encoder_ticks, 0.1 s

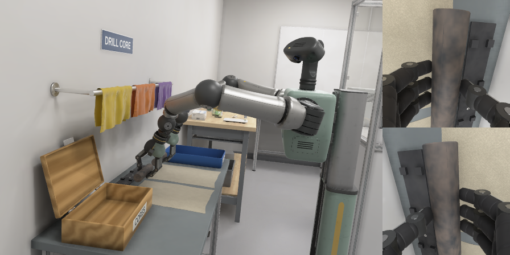R joints 105 18 -120 80 -57 0 -29, 702 -111 87, 37 1 -93, -93 -3 -37, 30, tips 0 -24 144, 23 23 146, 0 23 146, -23 23 146. L joints 103 21 -115 81 -62 -4 -28, 694 132 85, 36 1 -93, 93 3 36, 30, tips 0 24 144, 23 -24 147, 0 -24 147, -23 -24 147. Torso joints 698. Base. Camera 209 1459 534, 21 -96 -17, -97 -23 7
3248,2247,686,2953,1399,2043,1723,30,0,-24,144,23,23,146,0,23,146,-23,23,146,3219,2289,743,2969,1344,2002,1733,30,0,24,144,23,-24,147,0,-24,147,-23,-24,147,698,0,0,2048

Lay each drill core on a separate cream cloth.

3258,2264,693,2998,1370,2054,1749,15,0,0,134,23,11,143,0,11,143,-23,11,143,3227,2309,751,3016,1317,2019,1756,15,0,0,135,23,-9,143,0,-9,143,-23,-9,143,698,0,0,2048
